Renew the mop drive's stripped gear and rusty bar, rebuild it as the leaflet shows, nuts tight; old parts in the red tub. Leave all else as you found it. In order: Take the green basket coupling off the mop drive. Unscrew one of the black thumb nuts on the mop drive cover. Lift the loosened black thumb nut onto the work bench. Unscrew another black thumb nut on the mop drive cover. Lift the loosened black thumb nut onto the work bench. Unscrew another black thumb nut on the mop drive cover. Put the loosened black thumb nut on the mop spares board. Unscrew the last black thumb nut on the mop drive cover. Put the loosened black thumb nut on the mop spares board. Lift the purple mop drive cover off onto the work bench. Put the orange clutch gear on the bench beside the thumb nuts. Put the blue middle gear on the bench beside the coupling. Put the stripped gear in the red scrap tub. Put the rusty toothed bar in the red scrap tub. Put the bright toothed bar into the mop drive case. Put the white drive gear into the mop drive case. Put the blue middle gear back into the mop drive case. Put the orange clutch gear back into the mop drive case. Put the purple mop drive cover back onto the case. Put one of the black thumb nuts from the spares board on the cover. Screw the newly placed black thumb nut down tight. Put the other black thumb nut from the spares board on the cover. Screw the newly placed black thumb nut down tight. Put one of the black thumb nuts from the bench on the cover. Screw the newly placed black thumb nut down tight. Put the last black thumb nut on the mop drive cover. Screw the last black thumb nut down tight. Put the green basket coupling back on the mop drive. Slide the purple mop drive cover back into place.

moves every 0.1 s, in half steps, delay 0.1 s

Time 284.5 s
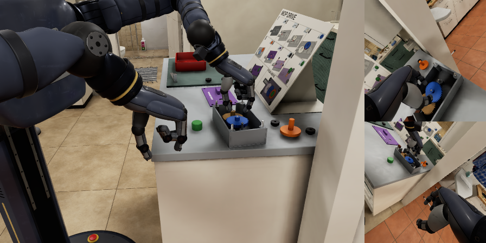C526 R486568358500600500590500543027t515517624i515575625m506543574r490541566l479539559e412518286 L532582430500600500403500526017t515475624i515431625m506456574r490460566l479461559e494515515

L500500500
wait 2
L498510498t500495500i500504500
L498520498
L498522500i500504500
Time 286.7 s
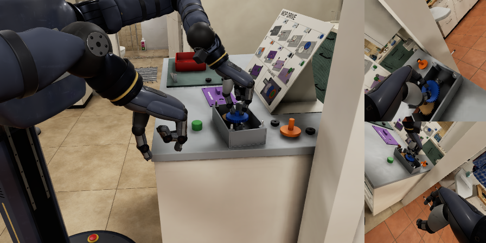C526 R486568358500600500590500543027t515517624i515575625m506543574r490541566l479539559e412518286 L532582430500600500404500526001t515465624i516442626m506456568r490460560l479460554e495515514

L450438478500536500500m500500497r500499498l500500498
L417460465500556500500e485484513
L400490456500568500500m500499497r499499498l500499499e491490509
L400516456500572502500e498502502
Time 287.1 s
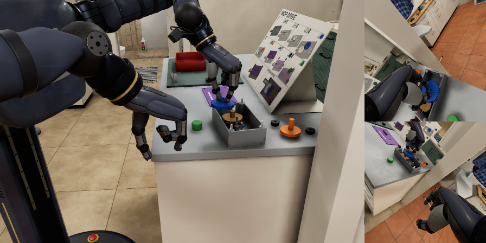C526 R486568358500600500590500543027t515517624i515575625m506543574r490541566l479539559e412518286 L516571423501600500421500561001t515465624i516442626m506456564r490459558l479460552e491510518

L421552464500566502500e508524495
L448580476500554500500t502489497r500498499l500499499e513534493
L475578490498532502500e511532491
L492560499e507524493
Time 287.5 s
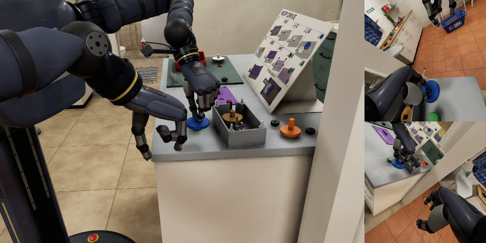C526 R486568358500600500590500543027t515517624i515575625m506543574r490541566l479539559e412518286 L504585417500600501450499587002t515465624i516442626m506455563r490458556l478459551e493515516

L498540500e505518494
L498524500e504512496
L500512500e502508498
L500506500e500506500
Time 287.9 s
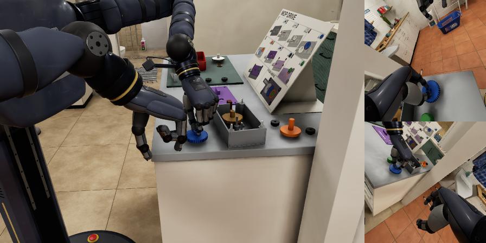C526 R486568358500600500590500543027t515517624i515575625m506543574r490541566l479539559e412518286 L503591417499600500451500587002t515465624i516442626m506455563r490457556l478458551e494518515

hold
L500500500
hold
hold
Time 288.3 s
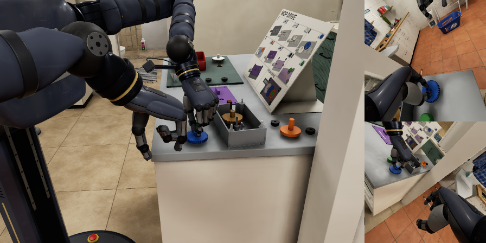C526 R486568358500600500590500543027t515517624i515575625m506543574r490541566l479539559e412518286 L503591417499600500451500587002t515465624i516442626m506455563r490457556l478458551e494519516

Lt502491497i501508497
Lt500497499i500503499
Lt500501500i500499500
Lt500502500i500498500
Lt500503500i500497500
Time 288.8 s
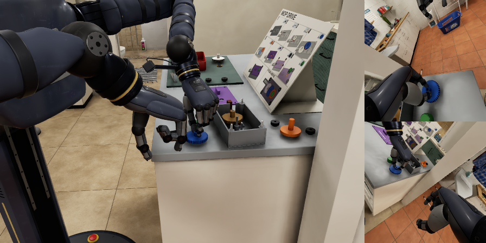C526 R486568358500600500590500543027t515517624i515575625m506543574r490541566l479539559e412518286 L503591417499600500451500587004t515467625i516441626m506455563r490457556l478458551e494519515

Lt500504500i500496500
Lt500509500i499490500m500501505r500500503l500500503
Lt500506500i499492500m500501504r500501504l500501503
Lt500504500m500501508r500502507l501502506
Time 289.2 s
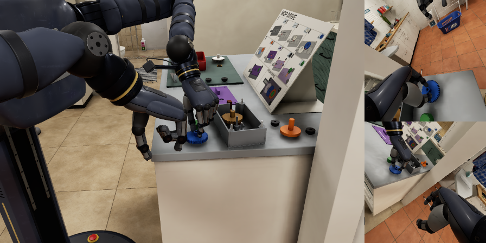C526 R486568358500600500590500543027t515517624i515575625m506543574r490541566l479539559e412518286 L503591417499600500451500587013t515473625i516434626m506456565r490458558l478459552e494519515

Lm500500504r500501504l500501503
Lm500499504r500500504l500500503
Lm500500502r500500502l500500502
Lm500500502r500500502
Lm500500502r500500502
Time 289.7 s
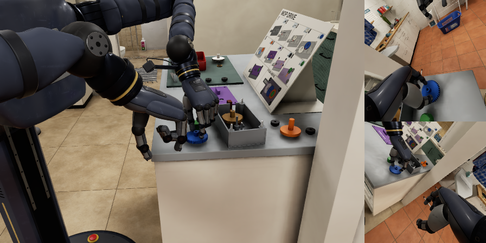C526 R486568358500600500590500543027t515517624i515575625m506543574r490541566l479539559e412518286 L503591417499600500451500587017t515475625i515431626m507456572r490459565l478460558e494519515

Lm500500502r500500502l500500501
Lr500501501
L500498500
L500494500m500500501l501501501
L500488500
L500476500
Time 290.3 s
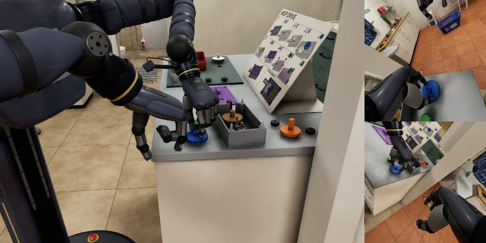C526 R486568358500600500590500543027t515517624i515575625m506543574r490541566l479539559e412518286 L503591417499600500451500587017t515475625i515431626m507456574r490460566l478460559e494518516

L502460504
L517438517
L539424533
L565442553
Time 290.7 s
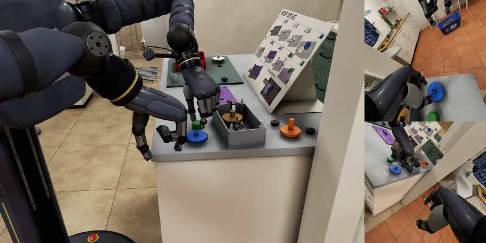C526 R486568358500600500590500543027t515517624i515575625m506543574r490541566l479539559e412518286 L505582418500600500451500587017t515475625i515431626m507456574r490460566l479461560e491515518

L584472569
L593500577e467512537
L586520571
L560534549
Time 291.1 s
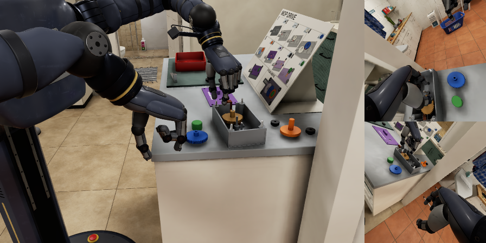C526 R486568358500600500590500543027t515517624i515575625m506543574r490541566l479539559e412518286 L525575434499600500451500587017t515475625i515431626m507456574r490460566l479461560e482516529

L530540526
L511530509
L502520502
L500512500
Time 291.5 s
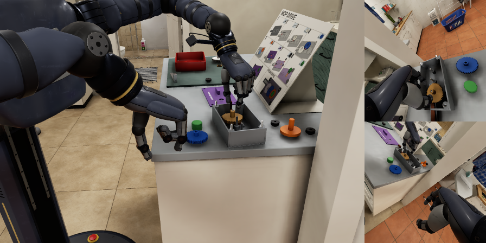C526 R486568358500600500590500543027t515517624i515575625m506543574r490541566l479539559e412518286 L531582440499600500451500587017t515475625i515431626m507456574r490460566l479461560e482518529

L500506500500500498500
L500502500
hold
hold
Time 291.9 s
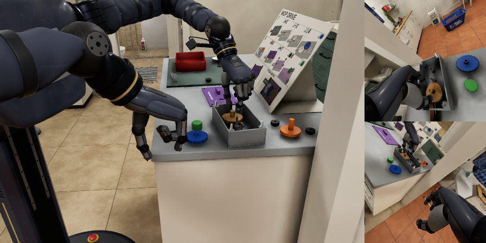C526 R486568358500600500590500543027t515517624i515575625m506543574r490541566l479539559e412518286 L531583440500600500451500587017t515475625i515431626m507456574r490460566l479461560e482518529

hold
L500500500
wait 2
L498510500t500494500i500507500
L498520500
L498522500i500507500
L500518500t500495500i501507500
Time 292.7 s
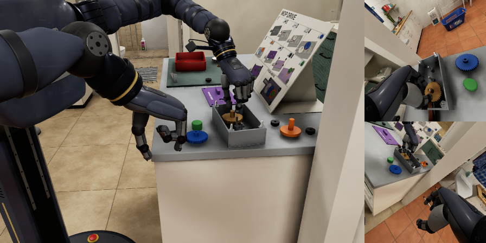C526 R486568358500600500590500543027t515517624i515575625m506543574r490541566l479539559e412518286 L531586440500600500451500587009t515470625i515437626m507456574r490460566l479461560e483519529

L500514502t500496500i501507500
Lt500495500i501507500
L498502500t500495500i500503499
Lt500498499i500506498
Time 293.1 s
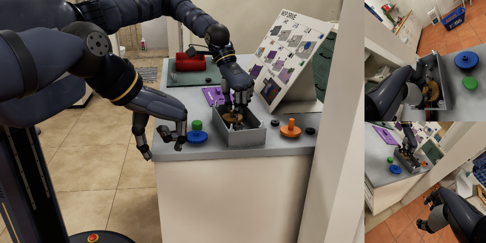C526 R486568358500600500590500543027t515517624i515575625m506543574r490541566l479539559e412518286 L531588440500600500451500587003t515466625i516441627m507456574r490460566l479461560e483520529

Lt500494498i501510497m500500499r500500499l500500499
Lt501490497i502514496m500500497r500500497l500500497
Lt501488496i502515495l501500497
Lm500500497r500500497
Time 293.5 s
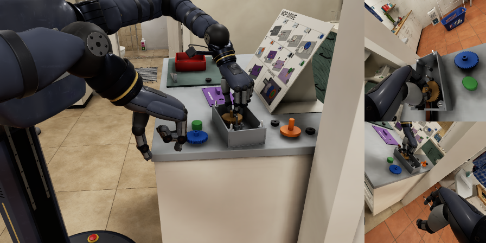C526 R486568358500600500590500543027t515517624i515575625m506543574r490541566l479539559e412518286 L531588440500600500451500587002t515466625i516443626m507456572r490460564l479461558e483520529

Lm500500497r500500497l501499497
L500496502m500500497
L500492502m500500497r500500497
L500482500m500500497r500500497l500500498
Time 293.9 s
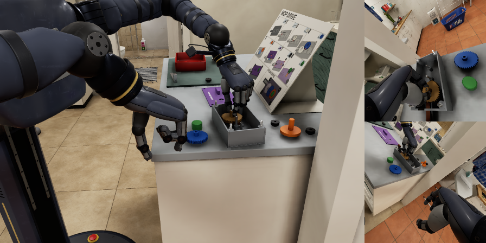C526 R486568358500600500590500543027t515517624i515575625m506543574r490541566l479539559e412518286 L531588440500600500451500587002t515466624i516443626m507456569r490460561l479460555e483520529

L500470500
L500448500m500500497r500499498l500500498e494482502
L500424500e492474503
L500406500m500500497r499499499l500499499
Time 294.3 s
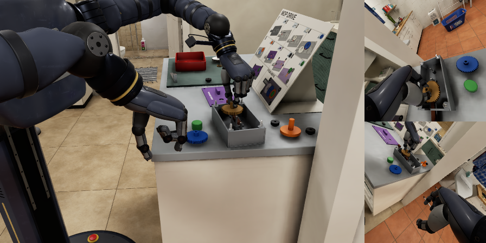C526 R486568358500600500590500543027t515517624i515575625m506543574r490541566l479539559e412518286 L531577440500600500451500587002t515466624i516443626m507456565r491460558l479460552e481516530

L500400500
L500422500m500499498r499499499l500499499
L500450500
L500476498
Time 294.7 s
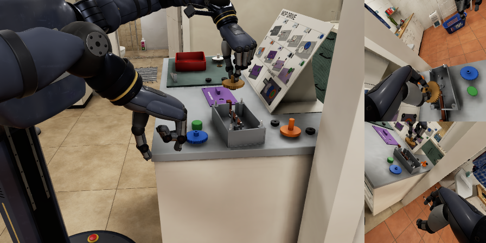C526 R486568358500600500590500543027t515517624i515575625m506543574r490541566l479539559e412518286 L531560440500600500451500587002t515466624i516444626m507455563r490459557l478459551e480513531

Lt502488496r500499499l500499499
hold
hold
B500500504
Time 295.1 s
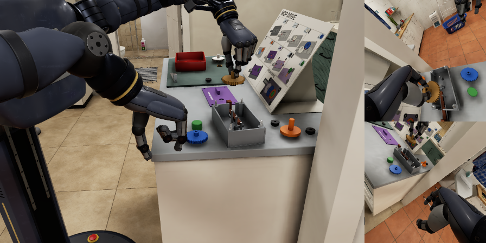C526 R486568358500600500590500543027t515517624i515575625m506543574r490541566l479539559e412518286 L531559440500600500451500587002t515466624i516444626m507455563r490458556l478458551e480513530

B500500517
B500500535
R500500504 L501500506 B500500550
B500500560
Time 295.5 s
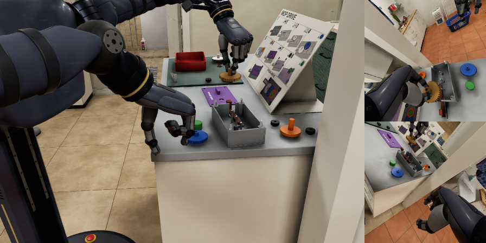C526 R492568367500600500586500551027t515517624i515575625m506543574r490541566l479539559e425518289 L529559453500600500443500582002t515466624i516444626m507455563r490458556l478458551e470513538

R500498504 B500500563
L498498502 B500500559
B500500550
B500500537
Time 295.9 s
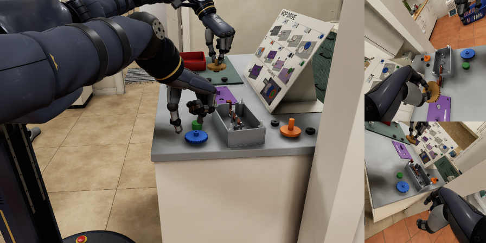C526 R500568385500600500577500564027t515517624i515575625m506543574r490541566l479539559e444518295 L522559476500600500430500572002t515466624i516444626m507455563r490458556l478458551e452513549

L500500496 B501500519
hold
R500502496 L501500494
hold
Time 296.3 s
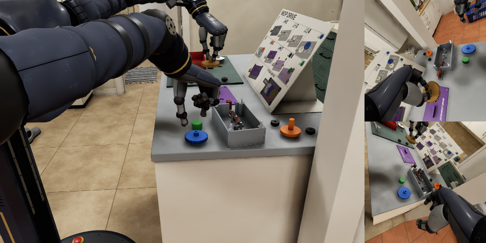C526 R502568390500600500573500568027t515517624i515575625m506543574r490541566l479539559e453518299 L519559482500600500427500568002t515466624i516444626m507455563r490458556l478458551e443513553

hold
hold
R500500500
hold
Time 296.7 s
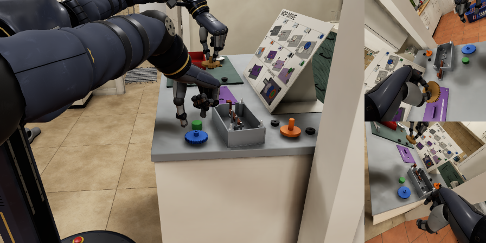C526 R501568390500600500573500568027t515517624i515575625m506543574r490541566l479539559e452518299 L519559482500600500427500568002t515466624i516444626m507455563r490458556l478458551e443513553

hold
hold
L498498502
L499490510
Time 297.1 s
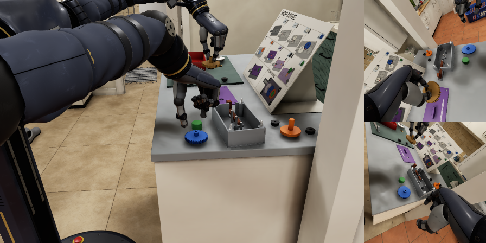C526 R501568390500600500573500568027t515517624i515575625m506543574r490541566l479539559e452518299 L519559482500600500427500568002t515466624i516444626m507455563r490458556l478458551e443513553

L498482522
L494482551
L491484581500498500500
L487492605
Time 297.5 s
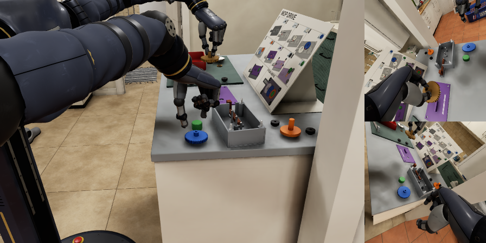C526 R502568390500600500573500568027t515517624i515575625m506543574r490541566l479539559e452518299 L518556490500600500427500568002t515466624i516444626m507455563r490458556l478458551e440514554

L486498618500496500500
L486500620
L488500619500498502500
L488500619500496502500
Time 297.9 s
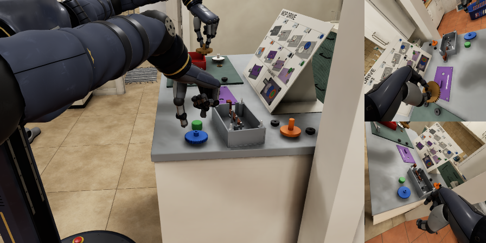C526 R501568390500600500573500568027t515517624i515575625m506543574r490541566l479539559e452518299 L515555519500600499425501566002t515466624i516444626m507455563r490458556l478458551e424523559

L488500619502496500500
L486500620502496500500
L486500620
L488500617500496502500
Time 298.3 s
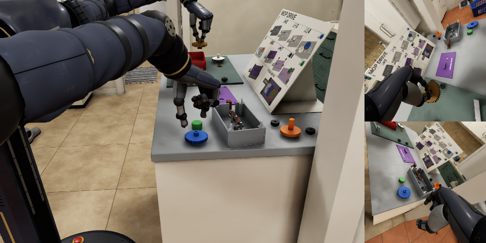C526 R501568390500600500573500568027t515517624i515575625m506543574r490541566l479539559e452518299 L512555546501600499423501564002t515466624i516444626m507455563r490458556l478458551e419525560

L488502617
L489520613502496500500
L491540603502496500500
L492560575
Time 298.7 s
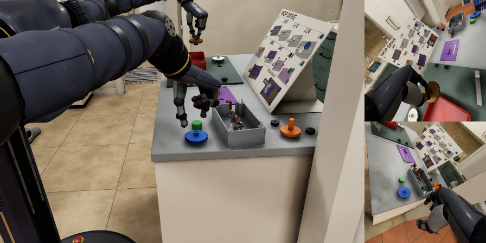C526 R501568390500600500573500568027t515517624i515575625m506543574r490541566l479539559e452518299 L510558568500600499421501562002t515466624i516444626m507455563r490458556l478458551e420525560

L496572545502498500500
L498560520
L499538506
L500522500
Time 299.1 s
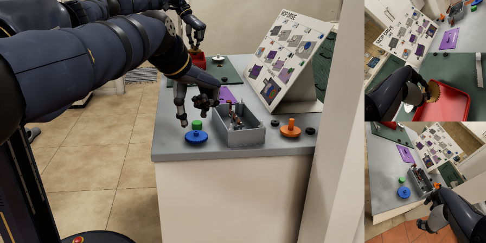C526 R501568390500600500573500568027t515517624i515575625m506543574r490541566l479539559e452518299 L509572577500600500421500561002t515466624i516444626m507455563r490458556l478458551e421526560

L500512498
hold
hold
hold
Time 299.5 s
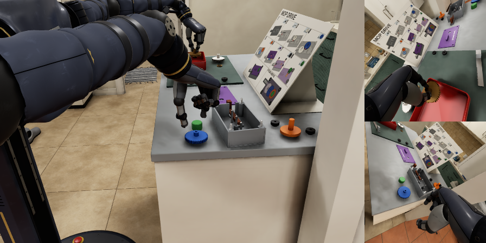C526 R501568390500600500573500568027t515517624i515575625m506543574r490541566l479539559e452518299 L509574577500600500421500561002t515466624i516444626m507455563r490458556l478458551e421526560

L499514508
L497530514
L499542510
L500548504
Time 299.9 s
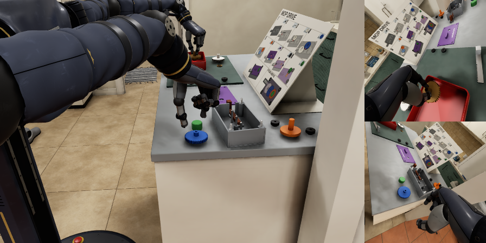C526 R501568390500600500573500568027t515517624i515575625m506543574r490541566l479539559e452518299 L508580579500600500421500561002t515466624i516444626m507455563r490458556l478458551e422526560

L500538500
L500524498
L500512498
L500506500
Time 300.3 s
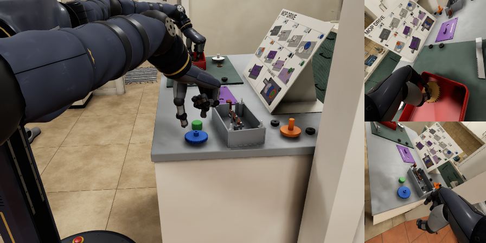C526 R501568390500600500573500568027t515517624i515575625m506543574r490541566l479539559e452518299 L509586579500600500421500561002t515466624i516444626m507455563r490458556l478458551e423527560

hold
hold
Lt501491498i502510497r500499500
Lt500497499i500503499
Lt500501500i500499500r500501500
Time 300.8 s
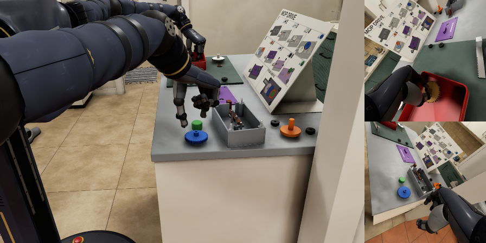C526 R501568390500600500573500568027t515517624i515575625m506543574r490541566l479539559e452518299 L509586579500600500421500561003t515467624i516444626m507455563r490458556l478458551e423527560

Lt500502500i499498500r500501500
Lt500503500i499497500
Lt500504500i499496500
Lt500510500i499487499m500501505r500500503l500502504
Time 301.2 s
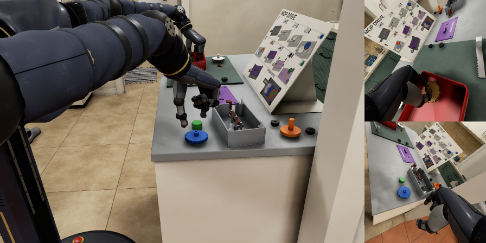C526 R501568390500600500573500568027t515517624i515575625m506543574r490541566l479539559e452518299 L509586579500600500421500561008t515470624i515441626m507455563r490458556l478458551e423527560

Lt500508500i499489499m500501504r500501503l500501503
Lt501504500m500501508r500501507l501502506
Li500498500m499500504l501501502
Lt500499500m499499504l500500502
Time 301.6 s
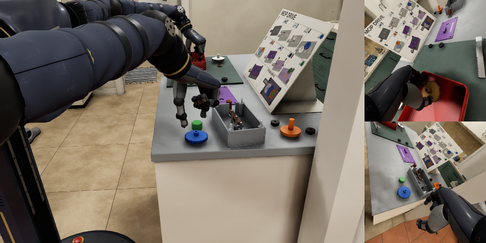C526 R501568390500600500573500568027t515517624i515575625m506543574r490541566l479539559e452518299 L509586579500600500421500561019t515477624i515430625m507456570r490460562l479460556e423527560

Lt500499500m500500502r500500502l500500502
Lm500500502r500500502
Lm500500502r500500502
L500498500m500500502r500500502l500500502
L500494500m500500502
L500488500
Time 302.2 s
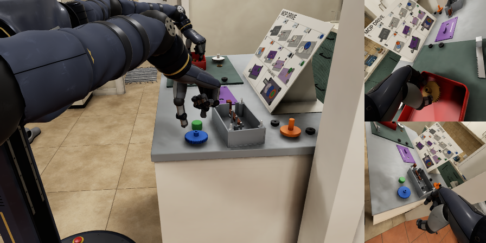C526 R501568390500600500573500568027t515517624i515575625m506543574r490541566l479539559e452518299 L509586579500600500421500561019t515476624i515430626m506456573r490460565l478460558e423527560

L498476498l501501501
L499462492500498500500
L507450465500494500500
L514446431500488500500
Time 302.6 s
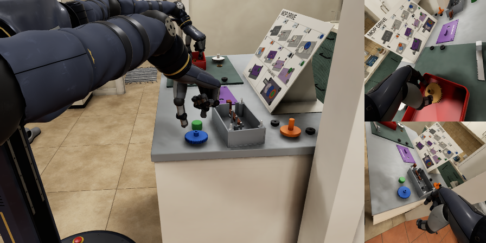C526 R501568390500600500573500568027t515517624i515575625m506543574r490541566l479539559e452518299 L509581578500600500420500561018t515476624i515430626m506456574r490460566l479461560e422526560

L518462402500484500500
L521484386500482500500
L522496380500478500500
L524500378498476500500
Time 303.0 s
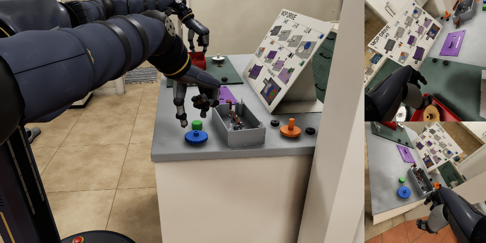C526 R501568390500600500573500568027t515517624i515575625m506543574r490541566l479539559e452518299 L513573555500600501413500549018t515476624i515430625m506456574r490460566l479461560e415527561

L524500376498476500500
L524500376498474500500
L522500378498472500500
L522498378498472500500
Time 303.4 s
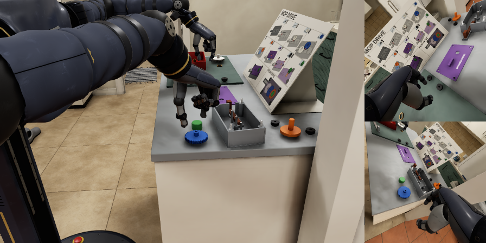C526 R501568390500600500573500568027t515517624i515575625m506543574r490541566l479539559e452518299 L518573528500600500405500532018t515476624i515430626m506456574r490460566l479461560e421526560

Re500500502 L524500380500472500500e573482486
L524500380500472500500e587478479
L524498378500472498500e598474468
L522500378498474500500
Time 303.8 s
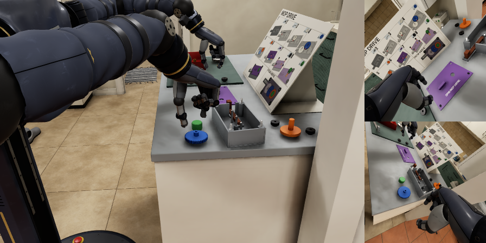C526 R501568390500600500573500568027t515517624i515575625m506543574r490541566l479539559e452518299 L523573501500600500401500512018t515476624i515430625m506456574r490460566l479461560e440522555

L522498378498476500500
L522504380500476500500
L523516386500480500500
L520530398500484500500e590498422
